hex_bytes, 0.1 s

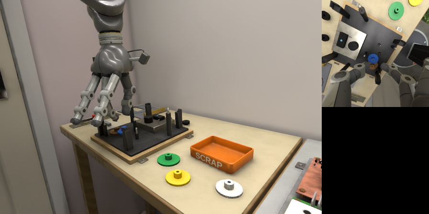R -125 136 512, 0 100 -1, -40 -1 -92, 29, tips 0 -27 176, 30 125 157, 0 25 178, -30 125 157. Camera 1028, -2 25 97, 100 7 0

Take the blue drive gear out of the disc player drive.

7F77FC8417F87EE7FCCFB800800800800800800800800800800800800
